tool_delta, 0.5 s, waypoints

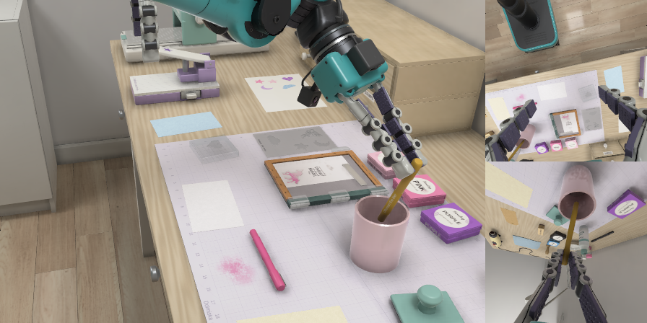R 212 352 607, 51 66 -55, 78 -9 62, 13. L -147 286 832, 0 100 0, -27 0 96, 116. Camera 1340, 1 51 86, 100 -1 0

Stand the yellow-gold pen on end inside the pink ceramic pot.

R550497536500500500487 L500500500500500500500
